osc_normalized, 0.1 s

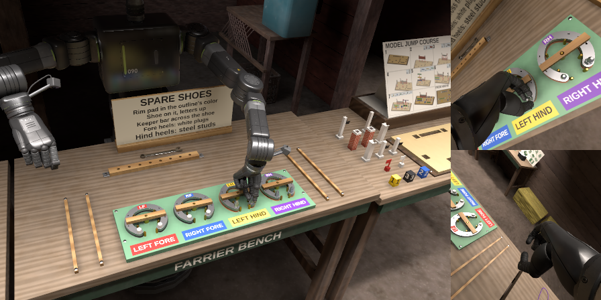R 525 -357 301, 0 1 -100, 94 35 0, 10, tips 17 29 106, 17 65 108, 7 43 74, -10 40 66, -22 39 59. L 581 226 57, 37 0 -93, 93 0 37, 8, tips 17 -35 125, 24 -60 126, 6 -58 125, -10 -43 56, -22 -41 51. Base. Camera 1366 -294 920, -72 37 -59, 41 91 7

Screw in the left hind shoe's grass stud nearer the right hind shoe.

[0.000, 0.000, 0.000, 0.000, 0.000, 0.000, 0.80, 0.000, 0.000, 0.000, 0.000, 0.000, 0.000, 0.000, 0.000, 0.000, 0.000, 0.000, 0.000, 0.000, 0.000, 0.000, 0.003, -0.002, -0.001, 0.001, 0.003, 0.340, 0.72, 0.000, 0.015, -0.003, 0.001, -0.014, -0.003, 0.000, -0.017, -0.003, 0.000, 0.000, 0.000, 0.000, 0.000, 0.000, 0.000, 0.000, 0.000]
